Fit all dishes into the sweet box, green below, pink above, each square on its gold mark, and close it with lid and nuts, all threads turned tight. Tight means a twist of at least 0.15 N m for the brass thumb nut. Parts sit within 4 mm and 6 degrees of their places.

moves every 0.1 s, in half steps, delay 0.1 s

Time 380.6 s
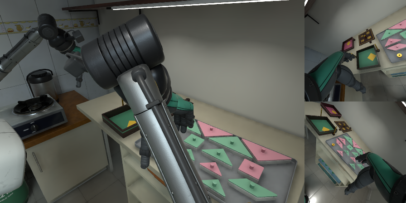C526 R505556321500600500547500588096t515488623i521606624m504606625r487607622l472604602e523573253 L440555412499600500453500412096t515512623i521394624m504394625r487393622l472396602e361555374

hold
R499492498 L499492498e503502503
R498478494502500499500e498480494 L498476494502500499500e512500508
R496462493e495464491 L496458493e516490507
R495450491502500499500e496454495 L495446491e520478502
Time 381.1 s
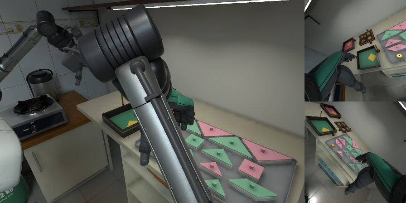C526 R505553320500600501547499588096t515488623i521606624m504606625r487607622l472604602e523571253 L440552412500600500453500412096t515512623i521394624m504394625r487393622l472396602e362555375

R496440495e495448504 L496438495e525470495
R499446498e495452504 L499446498e522468492
R501456502e497458500 L501458502e514468491
R501460502e497460500 L503460503e511468491
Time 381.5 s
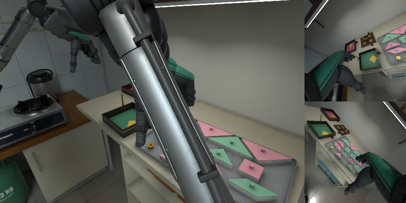C526 R504541319501600501547498588096t515488623i521606624m504606625r487607622l472604602e522560253 L439540410500600500453500412096t515512623i521394624m504394625r487393622l472396602e367549374

R498456501e496458498 L501456502e509466490
R500456500e496458498 L500458500e512466490
R501458502e496458498 L500460503e512468490
R502462506e497460497 L504464505e515470490
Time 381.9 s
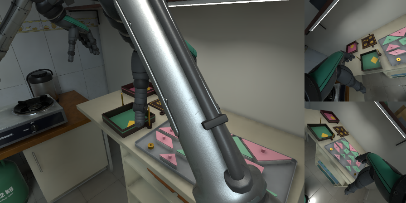C526 R504532319501600501547499588096t515488623i521606624m504606625r487607622l472604602e521551252 L440530411500600500453500412096t515512623i521394624m504394625r487393622l472396602e370542372

R502472506498500501500e497462490 L504474505e512478493
R502486506e499476493 L504490505e514494498
R503498503 L502502506498500501500e513510500
L501504504
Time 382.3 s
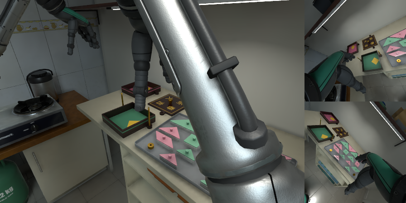C526 R505527320500600501547500588096t515488623i521606624m504606625r487607622l472604602e520544251 L440526412500600500453500412096t515512623i521394624m504394625r487393622l472396602e373538370

hold
hold
hold
hold
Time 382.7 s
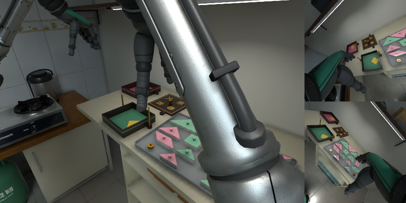C526 R505528321500600500547500588096t515488623i521606624m504606625r487607622l472604602e520544252 L441527412499600499453499412096t515512623i521394624m504394625r487393622l472396602e374538370

Ri501500500r500494501l500499500
Ri502500500m501500500r500467498l502482507
Rm502500500r502439474l505451500
Rm502500500r502446453l507438474
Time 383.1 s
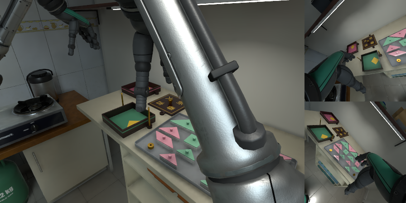C526 R505528321500600500547500588096t515488623i523605624m505606625r487583622l473592607e520544252 L441527412499600499453499412096t515512623i521394624m504394625r487393622l472396602e374538370

Ri501500500r504472453l505458454
Rr502494474l503485462
Rr500499492l500501483
Rr500500494l501501494
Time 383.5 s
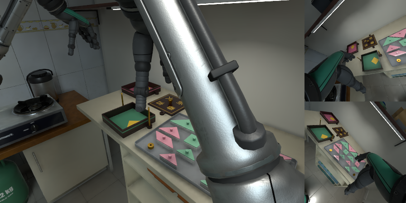C526 R505527321500600501547500588096t515488623i524605624m506606625r490540571l478538564e520544252 L440527412499600500453499412096t515512623i521394624m504394625r487393622l472396602e374538370

R500504500t500505501i500492501m500495500l501501496 L500504500
R500516500t500510501i500486501m500489500e500502482 L499516498
R499538498t500511501i500486500m500488500l500500499e502512465 L499538498
R499564498t500513500i500489500m500488500e504528455 L500566500
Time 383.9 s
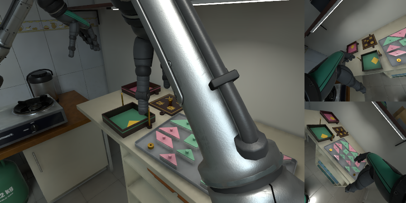C526 R505530321500600500547500588086t515495624i524594626m506598625r490540566l479539560e520545250 L440529412499600500453499412096t515512623i521394624m504394625r487393622l472396602e373539371

R499588498t500512500i500488500m500488500 L500588500
R500600500t500512500i500487500m500488500 L500598500
R499604498t500513500i500488500m500488500 L500602500
R499604498t500511500i500488500m500488500 L500604500
